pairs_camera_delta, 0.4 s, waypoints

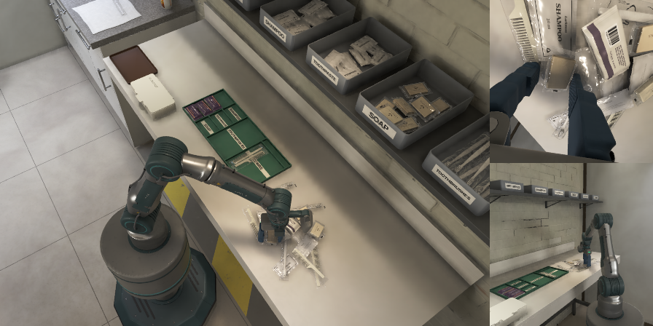R 121 270 1532, 5 57 82, 100 -4 -3, 52. Base. Camera 1422, 0 -58 -81

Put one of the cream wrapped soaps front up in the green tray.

position x=-1 y=+0 z=+1 rotation rx=-0.5 ry=+0.3 rz=-0.2 grip=-12
